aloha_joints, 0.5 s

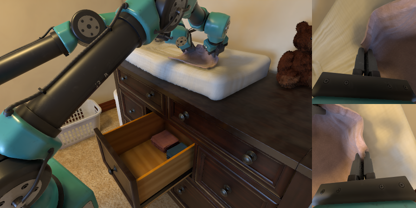R joints -3 54 57 -9 31 -54, 906 -246 542, 61 23 -76, 70 -60 38, 5. L joints -26 74 41 -47 34 -16, 926 -113 541, 70 -14 -70, -67 -45 -59, 5. Camera 26 -558 805, 67 53 -52, 59 -80 -5
[-0.449, 1.299, 0.720, -0.819, 0.588, -0.274, 0.05, -0.052, 0.951, 1.000, -0.155, 0.538, -0.945, 0.05]

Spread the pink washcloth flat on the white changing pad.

[-0.437, 1.313, 0.750, -0.880, 0.549, -0.212, 0.05, -0.044, 0.973, 1.010, -0.160, 0.498, -0.946, 0.05]
